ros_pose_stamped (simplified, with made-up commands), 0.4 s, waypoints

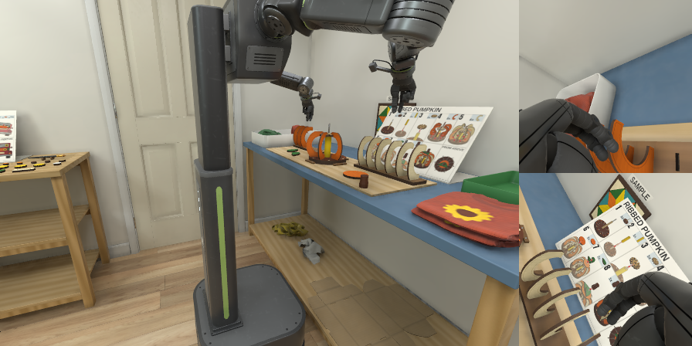R 487 -212 1062, 0 0 -100, 86 52 0, 44, tips 13 11 104, 20 68 105, 5 68 106, -9 34 55, -18 33 50. L 514 388 996, -6 9 -99, -73 -68 -2, 20, tips 12 -23 104, 20 -55 106, 6 -56 106, -9 -34 55, -18 -33 50. Base. Camera -237 -845 1088, 33 90 -28, 94 -35 -1
right_pose: {position: {x: 0.4871, y: -0.2121, z: 1.0621}, orientation: {x: -0.491, y: -0.871, z: 0.001, w: 0.000}}
right_gripper: {position: 0.0442}
right_thumb: {thumb_x: 0.0126, thumb_y: 0.0110, thumb_z: 0.1044}
right_index: {index_x: 0.0201, index_y: 0.0677, index_z: 0.1053}
right_middle: {middle_x: 0.0049, middle_y: 0.0680, middle_z: 0.1055}
right_ring: {ring_x: -0.0086, ring_y: 0.0336, ring_z: 0.0554}
right_little: {little_x: -0.0183, little_y: 0.0325, little_z: 0.0505}
left_pose: {position: {x: 0.5141, y: 0.3876, z: 0.9960}, orientation: {x: -0.916, y: 0.398, z: 0.045, w: 0.031}}
left_gripper: {position: 0.0203}
left_thumb: {thumb_x: 0.0122, thumb_y: -0.0227, thumb_z: 0.1042}
left_index: {index_x: 0.0202, index_y: -0.0551, index_z: 0.1056}
left_middle: {middle_x: 0.0056, middle_y: -0.0561, middle_z: 0.1056}
left_ring: {ring_x: -0.0086, ring_y: -0.0341, ring_z: 0.0554}
left_little: {little_x: -0.0181, little_y: -0.0325, little_z: 0.0498}
base: {forward: 0.0000, left: 0.0000, turn_left: 0.000}

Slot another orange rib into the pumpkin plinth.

right_pose: {position: {x: 0.4871, y: -0.2120, z: 1.0622}, orientation: {x: -0.491, y: -0.871, z: 0.001, w: 0.000}}
right_gripper: {position: 0.0444}
right_thumb: {thumb_x: 0.0125, thumb_y: 0.0111, thumb_z: 0.1044}
right_index: {index_x: 0.0200, index_y: 0.0677, index_z: 0.1050}
right_middle: {middle_x: 0.0049, middle_y: 0.0679, middle_z: 0.1055}
right_ring: {ring_x: -0.0087, ring_y: 0.0344, ring_z: 0.0547}
right_little: {little_x: -0.0181, little_y: 0.0325, little_z: 0.0505}
left_pose: {position: {x: 0.5332, y: 0.4310, z: 0.9953}, orientation: {x: -0.993, y: 0.109, z: 0.036, w: 0.006}}
left_gripper: {position: 0.0199}
left_thumb: {thumb_x: 0.0123, thumb_y: -0.0233, thumb_z: 0.1042}
left_index: {index_x: 0.0202, index_y: -0.0543, index_z: 0.1056}
left_middle: {middle_x: 0.0056, middle_y: -0.0555, middle_z: 0.1050}
left_ring: {ring_x: -0.0086, ring_y: -0.0341, ring_z: 0.0556}
left_little: {little_x: -0.0175, little_y: -0.0326, little_z: 0.0490}
base: {forward: 0.0000, left: 0.0001, turn_left: 0.000}
